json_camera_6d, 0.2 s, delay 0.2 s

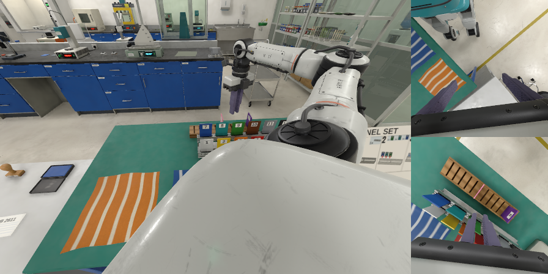R 139 -128 696, 0 74 67, 84 -36 40, 18. L -377 211 84, 0 74 67, -47 59 -66, 128. Base. Head -62 42. Camera 551, 0 -74 -67
{"right": {"position": [0.139, -0.128, 0.696], "rotation": [-0.543, -0.562, 0.624, 0.840, -0.362, 0.405], "gripper": 0.018}, "left": {"position": [-0.377, 0.211, 0.084], "rotation": [0.884, 0.313, -0.347, -0.468, 0.591, -0.657], "gripper": 0.128}, "base": [0.000, 0.000, 0.000], "head": [-1.082, 0.731]}

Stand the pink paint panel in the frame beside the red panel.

{"right": {"position": [0.111, -0.149, 0.718], "rotation": [-0.278, -0.646, 0.711, 0.960, -0.185, 0.208], "gripper": 0.018}, "left": {"position": [-0.377, 0.211, 0.084], "rotation": [0.884, 0.313, -0.348, -0.468, 0.591, -0.657], "gripper": 0.128}, "base": [0.000, 0.000, 0.000], "head": [-1.081, 0.731]}
